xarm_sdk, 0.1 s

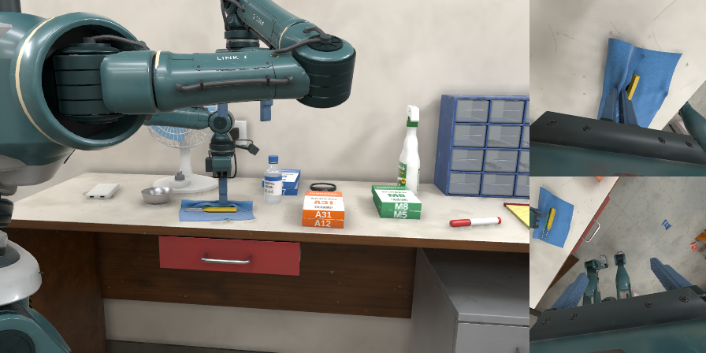R 380 -172 395, 0 0 -100, 0 -100 0, 110. L 548 83 138, -1 -2 -100, -69 -72 2, 6. Base. Camera -247 -827 469, 71 67 -22, 69 -72 1
right.set_servo_cartesian([379.7, -171.8, 394.5, 180.0, 0.0, 0.0])
right.set_gripper_position(850)
left.set_servo_cartesian([547.9, 83.2, 137.9, 179.0, -0.2, -43.9])
left.set_gripper_position(49)
base.move(0.0, 0.0, 0.0)

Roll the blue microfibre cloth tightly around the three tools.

right.set_servo_cartesian([379.7, -171.6, 394.6, 180.0, 0.0, 0.0])
left.set_servo_cartesian([554.0, 91.8, 144.8, 177.4, -0.2, -43.9])
left.set_gripper_position(36)
base.move(0.1, -0.2, 0.0)
